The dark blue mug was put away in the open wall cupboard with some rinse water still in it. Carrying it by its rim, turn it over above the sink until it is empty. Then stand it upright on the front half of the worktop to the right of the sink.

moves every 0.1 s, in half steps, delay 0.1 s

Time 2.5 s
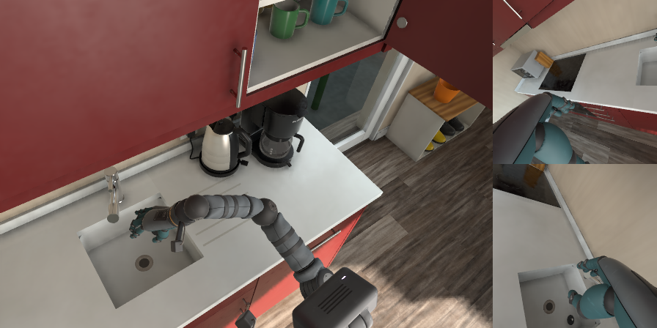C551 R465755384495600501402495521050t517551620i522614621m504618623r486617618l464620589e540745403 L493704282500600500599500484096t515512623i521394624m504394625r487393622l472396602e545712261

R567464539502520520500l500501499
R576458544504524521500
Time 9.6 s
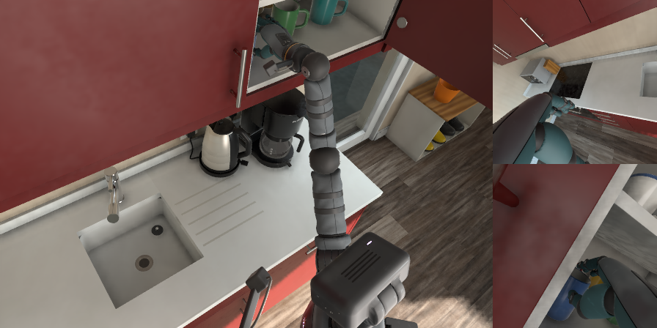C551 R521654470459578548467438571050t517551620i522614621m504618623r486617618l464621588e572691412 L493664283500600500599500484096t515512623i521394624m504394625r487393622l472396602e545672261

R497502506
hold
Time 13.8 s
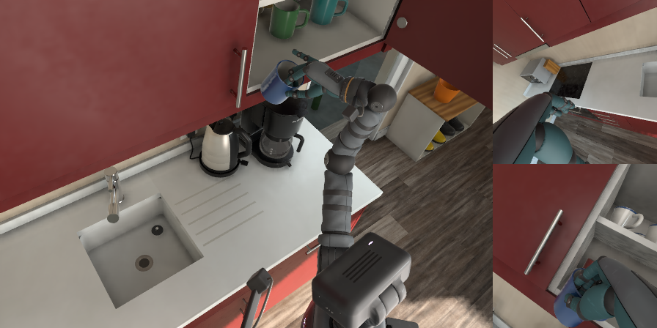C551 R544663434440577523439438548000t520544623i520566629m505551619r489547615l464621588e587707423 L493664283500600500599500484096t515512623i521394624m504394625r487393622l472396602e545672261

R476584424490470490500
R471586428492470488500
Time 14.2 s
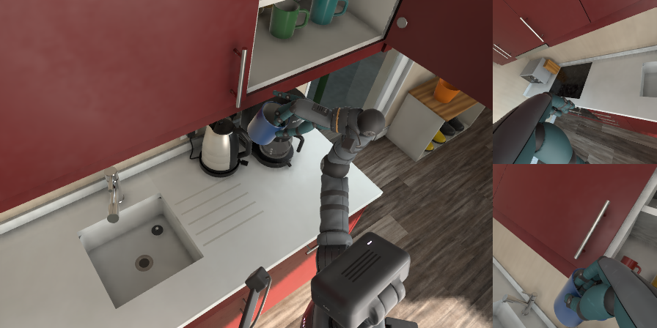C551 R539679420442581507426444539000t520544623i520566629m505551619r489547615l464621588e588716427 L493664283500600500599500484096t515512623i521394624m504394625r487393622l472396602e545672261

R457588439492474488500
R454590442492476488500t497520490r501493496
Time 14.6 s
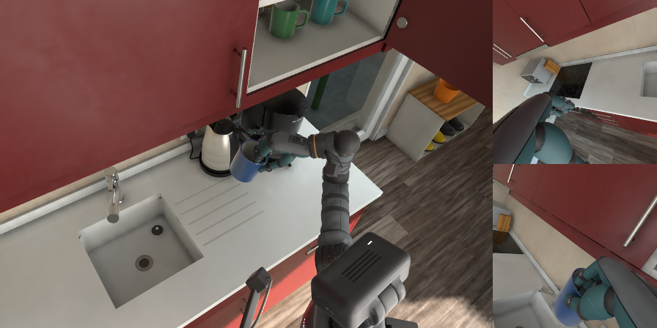C551 R530699406450586492416453526000t520544623i520566629m505551619r489548615l464621588e593728428 L493664283500600500599500484096t515512623i521394624m504394625r487393622l472396602e545672261

R445594459495480491500t492521490r500490493
R442594464495482494500t491521489r501490493e519534494
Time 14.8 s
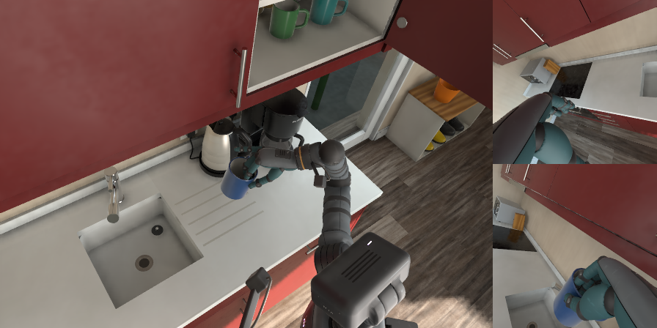C551 R523712400456588485411458518000t520544623i520566629m505551619r489547615l464621588e597735428 L493664283500600500599500484096t515512623i521394624m504394625r487393622l472396602e545672261

R442594470495486494500t490521489 Le499500499
R439594475496488496500
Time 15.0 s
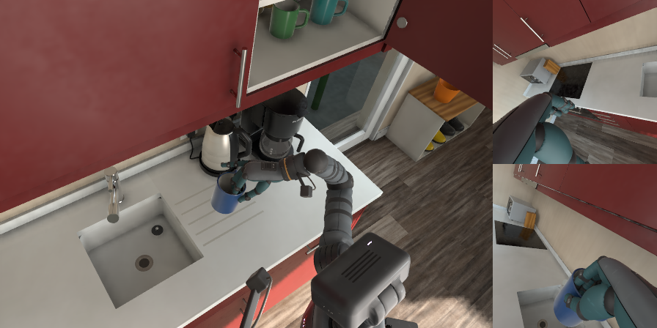C551 R518721397458589481409461514000t520543623i520566629m505551619r489547615l464621588e598736428 L493663283500600500599500484096t515512623i521394624m504394625r487393622l472396602e545672262

R437596482496488496500
R437596488496490498500
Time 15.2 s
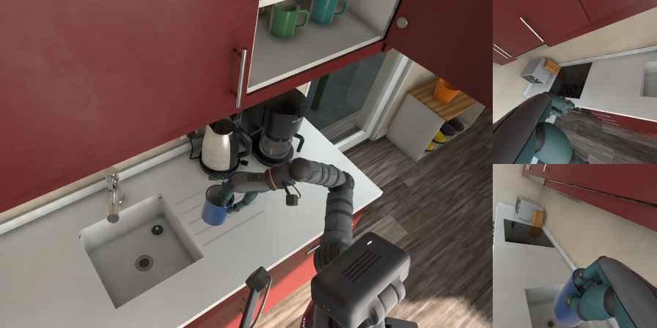C551 R511731394462590478408463511000t519543623i520566629m505551619r488547615l464621588e599737427 L493664283500600500599500484096t515512623i521394624m504394625r487393622l472396602e545672261

R432594495496494498500
R432594501497496500500
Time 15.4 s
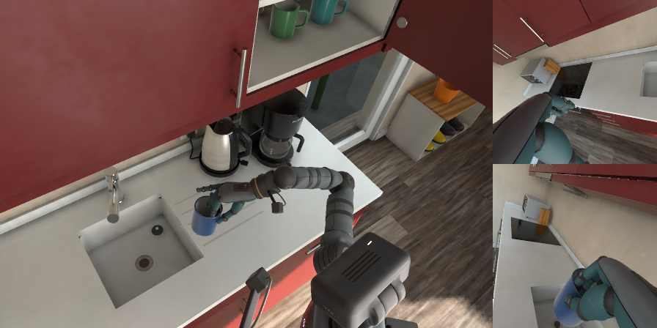C551 R502744393465590474406465507000t519543623i520565629m505551619r488547615l464621588e598736428 L493664283500600500599500484096t515512623i521394624m504394625r487393622l472396602e545672261

R432592506496498501500
R430592510496498504500
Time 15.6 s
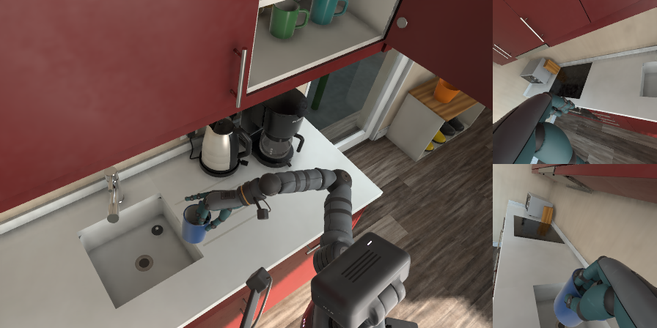C551 R495755393466590472406466506000t519543623i520565629m505551619r488547615l464621588e594735428 L493664283500600500599500484096t515512623i521394624m504394625r487393622l472396602e545672261

R429592515496500504500
R430592519496504504500
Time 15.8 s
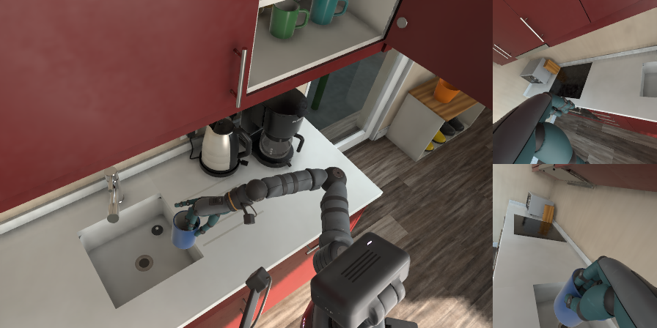C551 R489762394466589470406466505000t519543623i520565629m505551619r488547615l464621588e591734429 L493664283500600500599500484096t515512623i521394624m504394625r487393622l472396602e545672261

R430590519491506505500e424492497
R427588519486508505500e414496493 Le497502503
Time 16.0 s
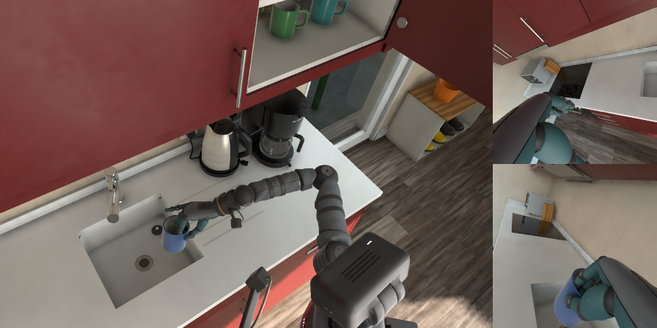C551 R479775396465588468407465508000t519543623i520565629m505551619r488547615l464621588e580733429 L493664283500600500599500484096t515512623i521394624m504394625r487393622l472396602e545672260

R426584520479512506500
R429582517473516506500
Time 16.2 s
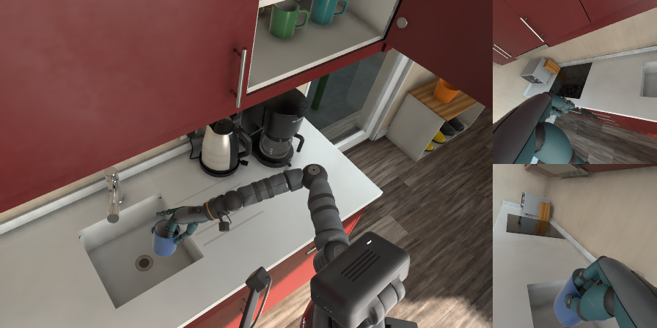C551 R473783397463586465407465511000t519543623i520565629m505551619r488547615l464621588e575733429 L493663283500600500599500484096t515512623i521394624m504394625r487393622l472396602e545672260

R436568513464520509500
R444552511456524508500
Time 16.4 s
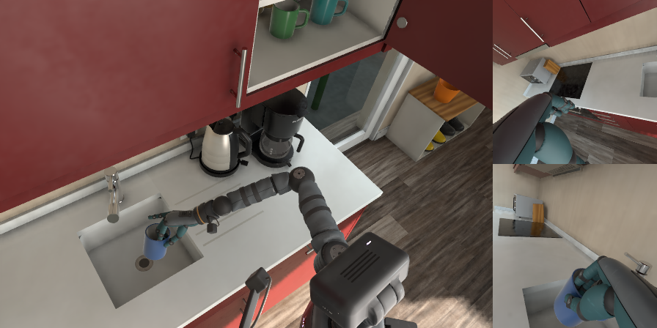C551 R462794399459580456409465522000t519543623i520565629m505551619r488547615l464621588e563740426 L493664283500600500599500484096t515512623i521394624m504394625r487393622l472396602e545672261

R460530510452524510500
R470512506452524510500
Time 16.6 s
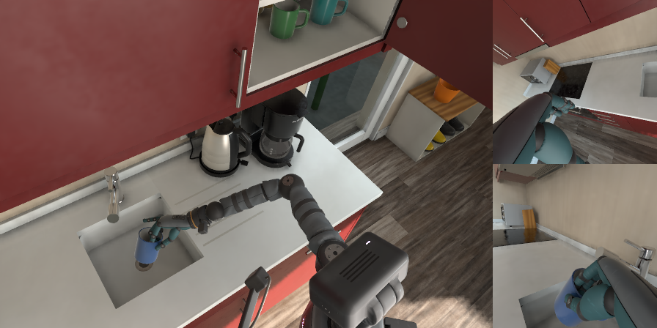C551 R458798399454573449411467533000t519543623i520565629m505551619r488547615l464621588e561743424 L493664283500600500599500484096t515512623i521394624m504394625r487393622l472396602e545672261

R481500504450522508500
R490490501449520510500
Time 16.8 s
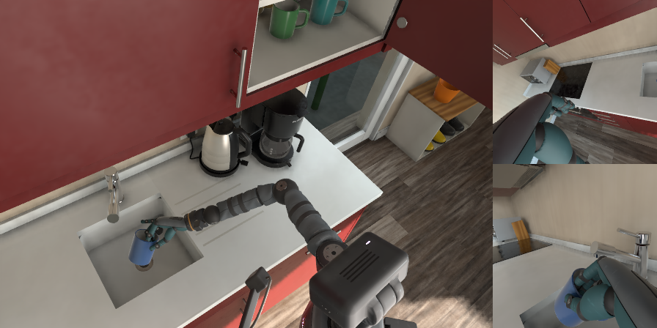C551 R454799400448561440416472546000t519543623i520566629m505551619r488547615l464621588e558746423 L493663283500600500599500484096t515512623i521394624m504394625r487393622l472396602e545672261

R497482500450518511500
R500478500452518510500
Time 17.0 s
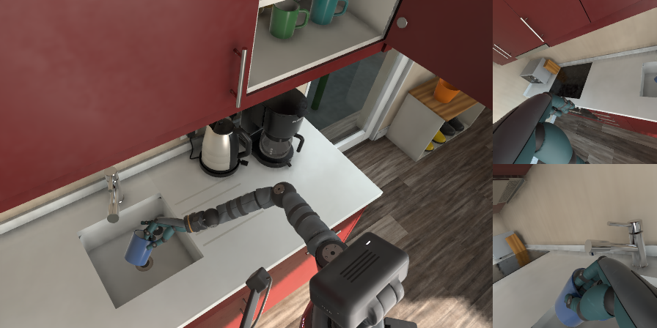C551 R452797400440543433421482559000t519543623i519566629m505551619r488547615l464621588e557750422 L493663283500600500599500484096t515512623i521394624m504394625r487393622l472396602e545672261

R503478500452514510500
R503478500452512510500
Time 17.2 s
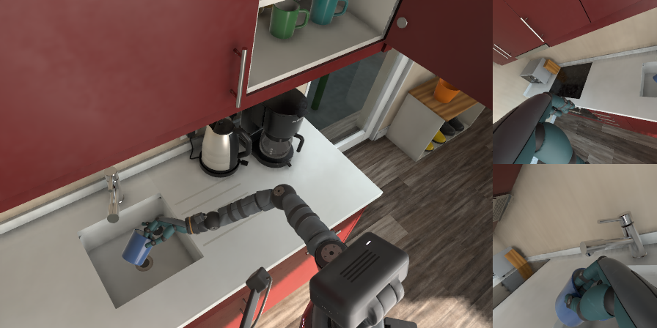C551 R452795400434528430426491566000t519543623i519566629m505551619r488547615l464621588e558752421 L493663283500600500599500484096t515512623i521394624m504394625r487393622l472396602e545672261

R501480501459510509500
R503484500464506509500
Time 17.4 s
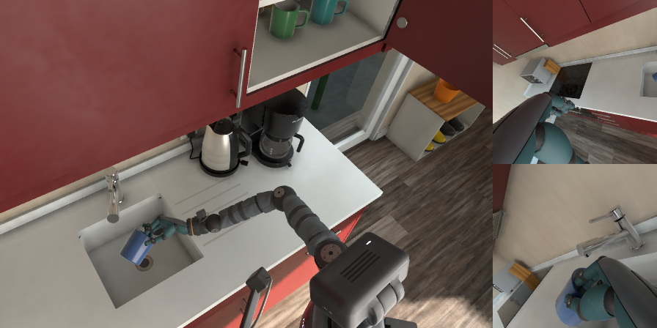C551 R452792400430512429429501570000t519543623i519566629m505551619r488547615l464621588e558753421 L493663283500600500599500484096t515512623i521394624m504394625r487393622l472396602e545672261

R503486500466504507500
R503486500467504509500
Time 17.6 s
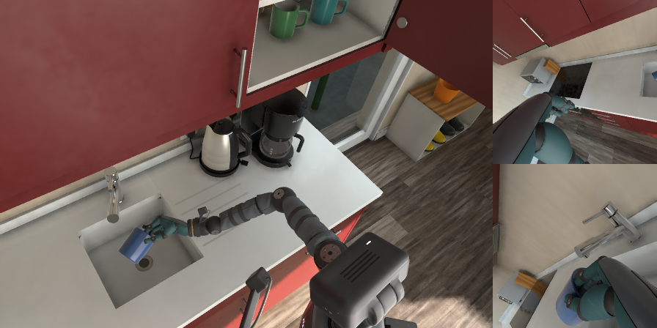C551 R452791401429504430430507571000t519543623i519565629m505551619r488547615l464621588e558754421 L493663283500600500599500484096t515512623i521394624m504394625r487393622l472396602e545672261

R504486502469504507500
R504486502469504507500
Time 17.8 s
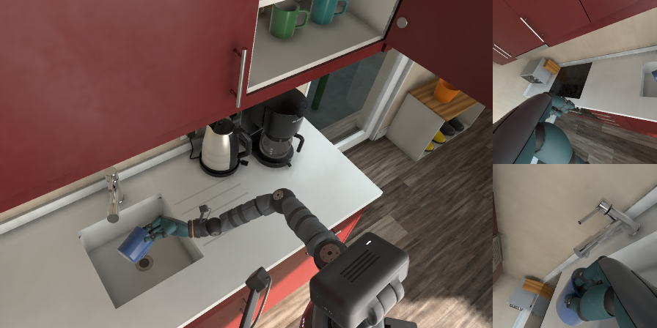C551 R451789401428493431431514571000t519543623i519565629m505551619r488547614l464621588e558755420 L493663283500600500599500484096t515512623i521394624m504394625r487393622l472396602e545672261

R504486502467504509500
R506488503467502509500
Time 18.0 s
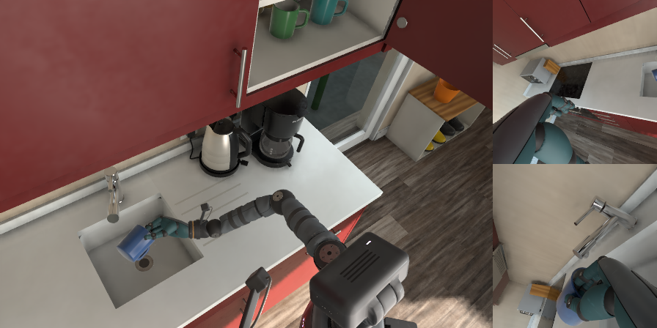C551 R452787402427483434431521570000t519543623i519565629m505551619r488547614l464621588e558756420 L493663283500600500599500484096t515512623i521394624m504394625r487393622l472396602e545672261

R506488503467502509500
R504488502467502509500
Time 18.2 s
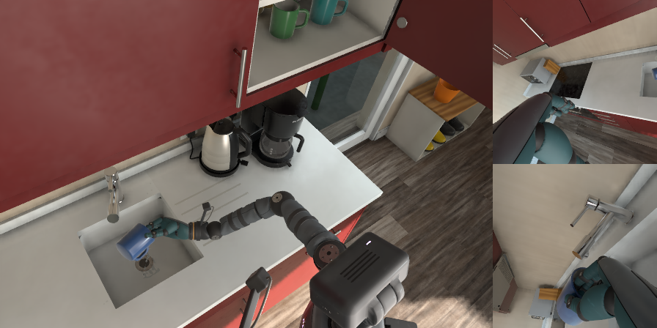C551 R452786403427470438431529567000t519543623i519565629m505551619r488547614l464621588e557758419 L493663283500600500599500484096t515512623i521394624m504394625r487393622l472396602e545672261

R504488504467500509500
R504488504469500510500
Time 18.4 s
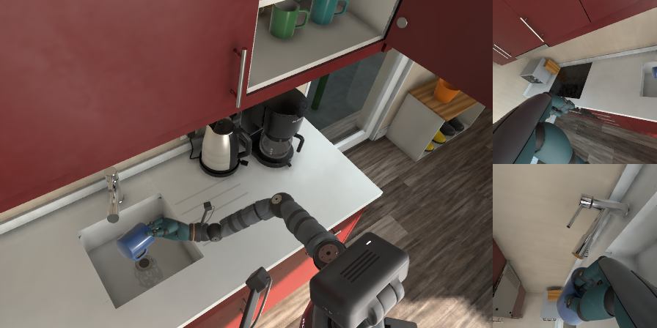C551 R452785404428463442431534564000t519543623i519565629m505551619r488547614l464621588e557759419 L493663283500600500599500484096t515512623i521394624m504394625r487393622l472396602e545672261

R506490503466498510500
R506490503461498511500
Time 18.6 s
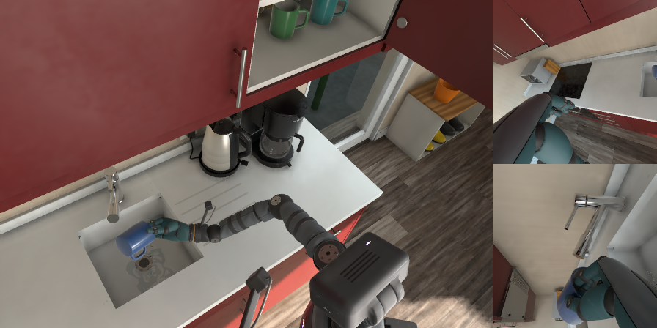C551 R453783405429454447430539559000t519543623i519565629m505551619r488547614l464621588e557760418 L493663283500600500599500484096t515512623i521394624m504394625r487393622l472396602e545672261

R507488507457496516500
R507490507453494517500
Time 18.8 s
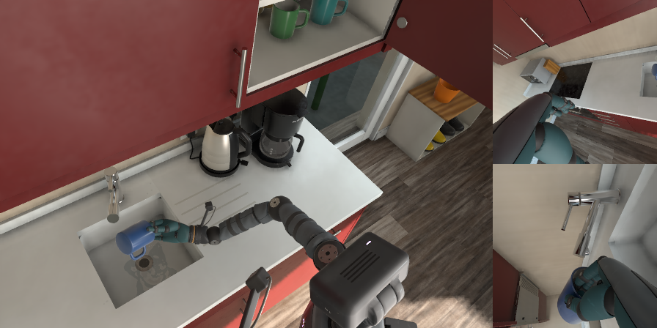C551 R453782406432441456427546551001t519543623i519565629m505551619r488547614l464621588e556762416 L493663283500600500599500484096t515512623i521394624m504394625r487393622l472396602e545672261

R505490509450492517500
R507492507450492517500
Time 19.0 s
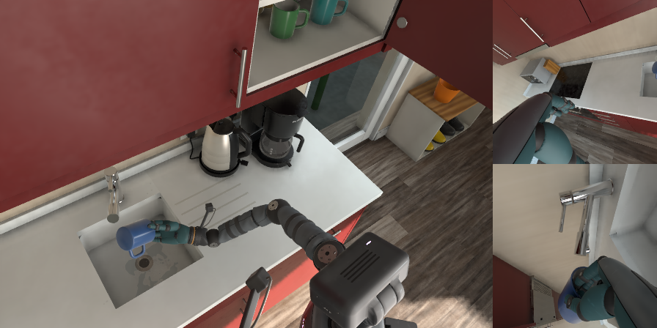C551 R454781407436432463424549543001t519542623i519565629m505551619r488547614l464621588e555763415 L493663283500600500599500484096t515512623i521394624m504394625r487393622l472396602e545672261

R505492509448490518500
R504494507450488520500
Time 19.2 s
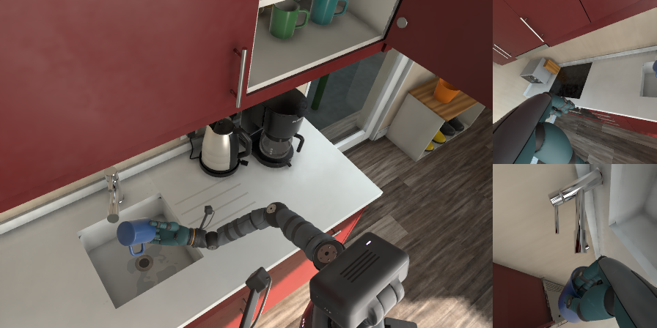C551 R455780410443421479419551528001t519542623i519565629m505551619r488547614l464621588e553767412 L493663283500600500599500484096t515512623i521394624m504394625r487393622l472396602e545672261

R504494507453486520500
R505494506454484518500
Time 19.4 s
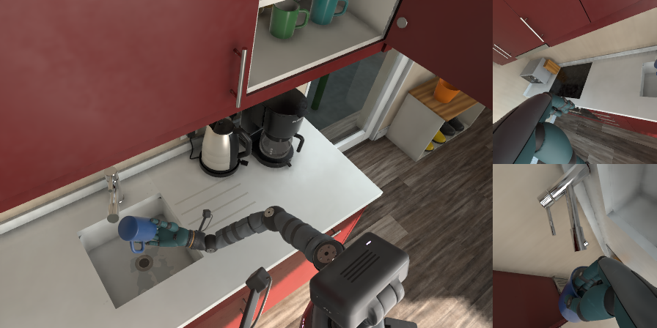C551 R455779411450414492414549514001t519542624i519565629m505551619r488547614l464621588e552769410 L493663283500600500599500484096t515512623i521394624m504394625r487393622l472396602e545672261

R504496504460486516500
R503496503468488513500
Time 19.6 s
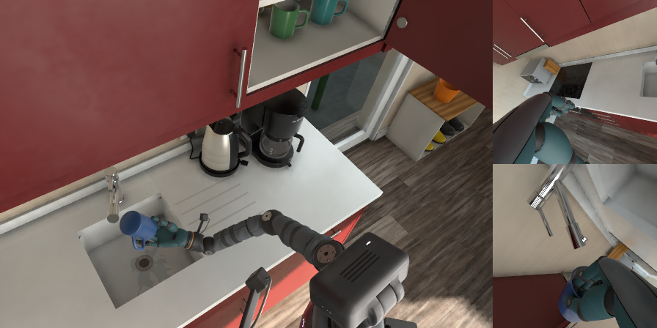C551 R455779412454411501411546504001t519542624i519565629m505551619r488547614l464621588e551769409 L493663283500600500599500484096t515512623i521394624m504394625r487393622l472396602e545672261

R501496501477490511500
R503496500486494508500
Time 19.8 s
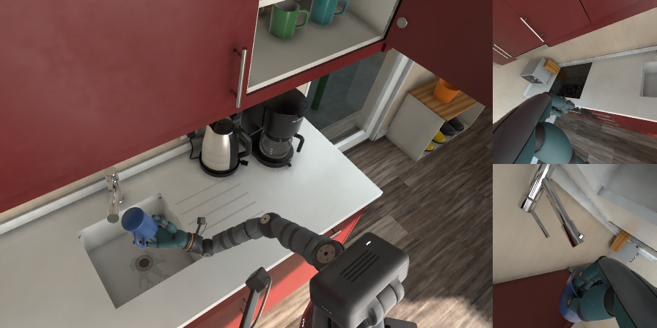C551 R456779413458410510409541494001t519542624i519565629m505551619r488547614l464621588e550771407 L493663283500600500599500484096t515512623i521394624m504394625r487393622l472396602e545672261

R503496497491496505500
hold
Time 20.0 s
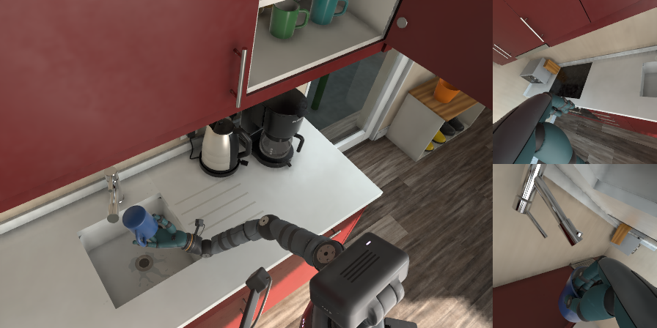C551 R456779414461409514408538489001t519542624i520565629m505551619r488547614l464621588e549771406 L493663283500600500599500484096t515512623i521394624m504394625r487393622l472396602e545672261

hold
hold
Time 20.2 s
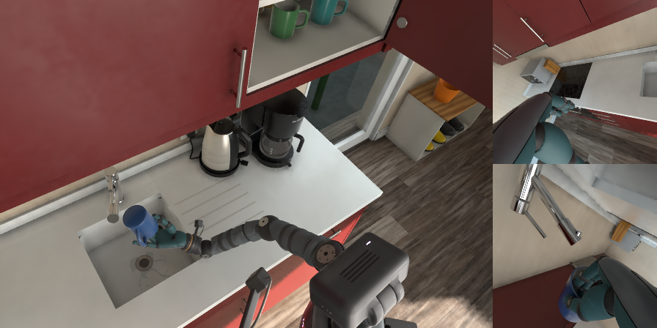C551 R456779414461409515408537488001t519542624i520565629m505551619r488547614l464621588e549772406 L493663283500600500599500484096t515512623i521394624m504394625r487393622l472396602e545672261

hold
hold
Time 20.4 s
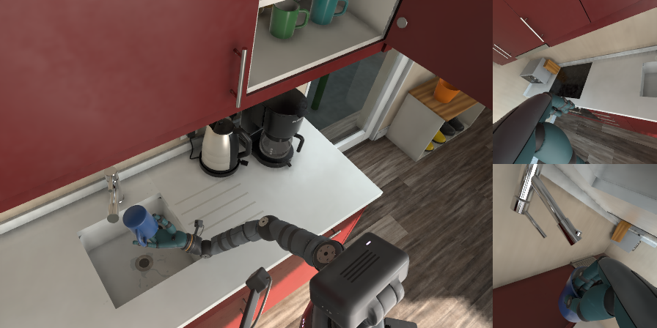C551 R456779414461409515408537488001t519542624i520565629m505551619r488547614l464621588e549772406 L493663283500600500599500484096t515512623i521394624m504394625r487393622l472396602e545672261

R503494500
hold
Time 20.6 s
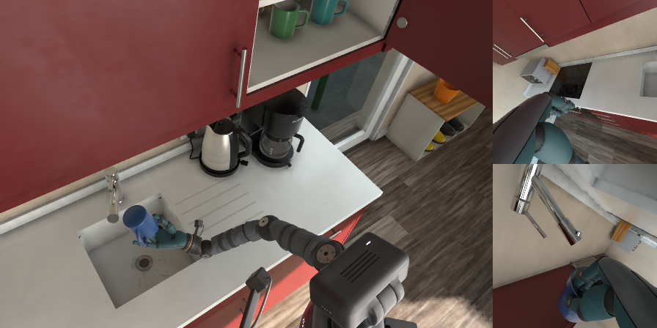C551 R456779414461409515408537488001t519542624i520565629m505551619r488547614l464621588e549772406 L493663283500600500599500484096t515512623i521394624m504394625r487393622l472396602e545672261

hold
hold
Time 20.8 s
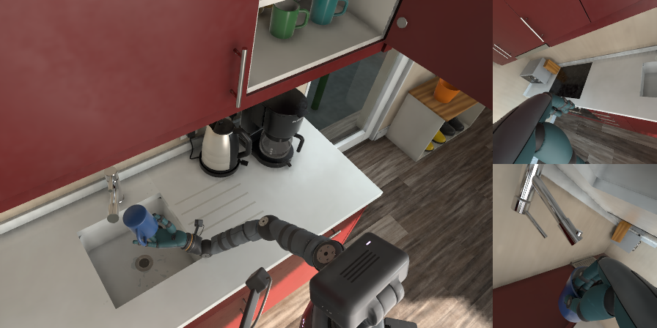C551 R456779414461409515408537488001t519542624i520565629m505551619r488547614l464621588e549771406 L493663283500600500599500484096t515512623i521394624m504394625r487393622l472396602e545672261

R504494496506502497500
R504492496513506496500
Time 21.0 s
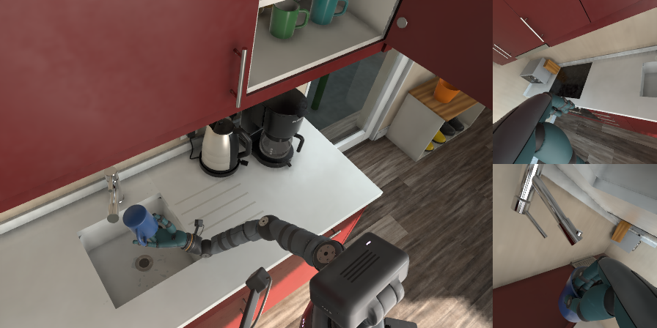C551 R456779414461409515408537488001t519542624i520565629m505551619r488547614l464621588e549771406 L493663283500600500599500484096t515512623i521394624m504394625r487393622l472396602e545672261

R506490495520508492500
R507488493527508488500
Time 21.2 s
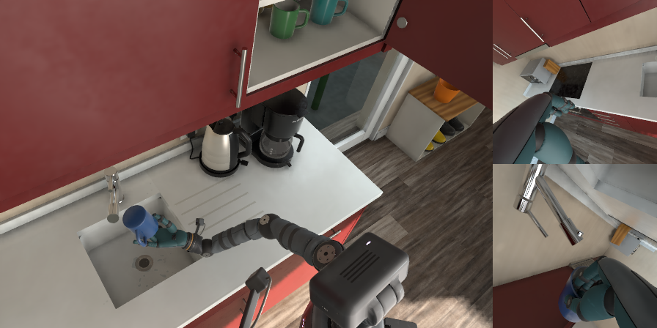C551 R456779414460409512409540492001t519542624i520565629m505551619r488547614l464621588e550771407 L493663283500600500599500484096t515512623i521394624m504394625r487393622l472396602e545672261

R509486495534508487500e510474526
R510486493542508486500
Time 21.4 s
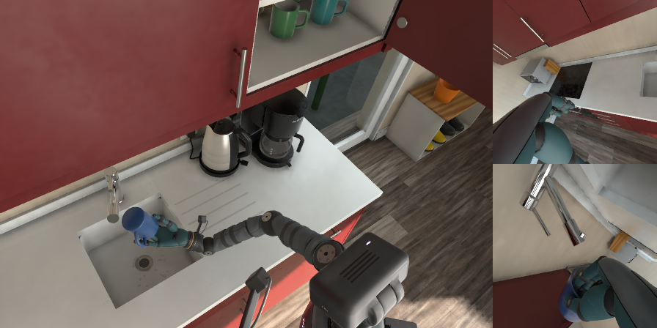C551 R456778413456410504410544499001t519542624i520565629m505551619r488547614l464621588e552769410 L493663283500600500599500484096t515512623i521394624m504394625r487393622l472396602e545672261

R510488493546508485500
R510490490547508486500
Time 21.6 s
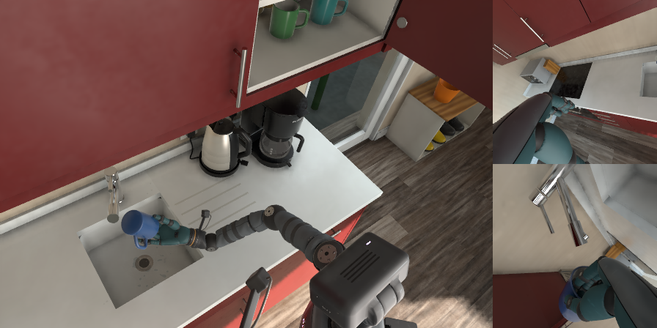C551 R457777412449415488414550512001t519542624i520565629m505551619r488547614l464621588e555764415 L493663283500600500599500484096t515512623i521394624m504394625r487393622l472396602e545672261

R510488490549506487500
R512490492549504487500
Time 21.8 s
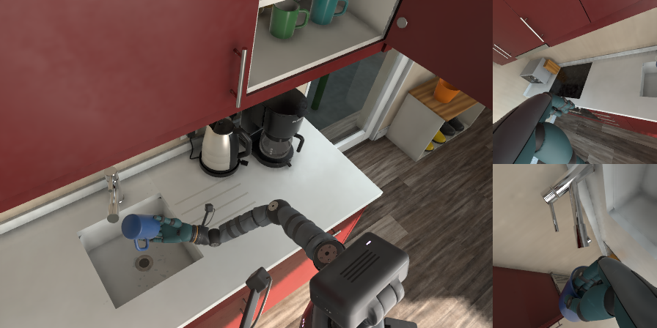C551 R458776411444421474417551524001t519542624i519565629m505551619r488547614l464621588e557761418 L493663283500600500599500484096t515512623i521394624m504394625r487393622l472396602e545672261

R513492493550502489500
R514492492550500489500
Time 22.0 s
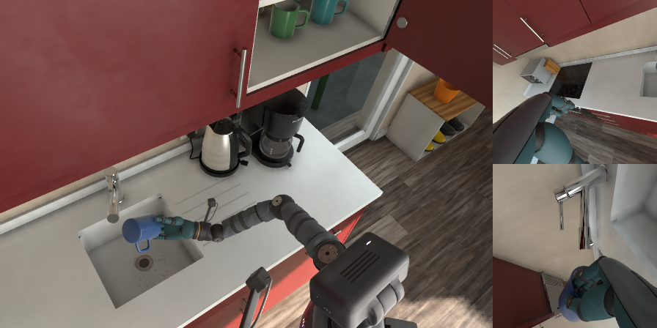C551 R458776410441428464420550532001t519542624i519565629m505551619r488547614l464621588e559759419 L493663283500600500599500484096t515512623i521394624m504394625r487393622l472396602e545672261

R514494492550498489500
R517496492550496492500
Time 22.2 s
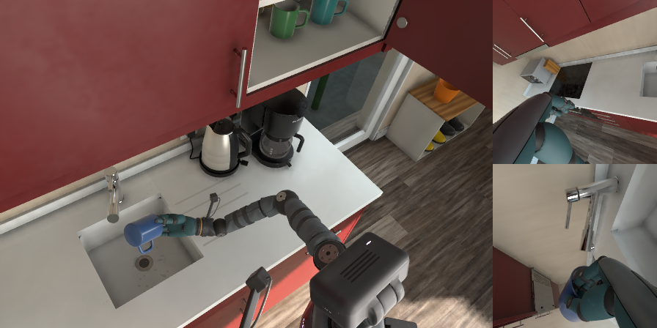C551 R459776409437439451422547541001t519542624i519565629m505551619r488547614l464621588e562756421 L493663283500600500599500484096t515512623i521394624m504394625r487393622l472396602e545672261

R521498496550494492500
R526500498550492492500
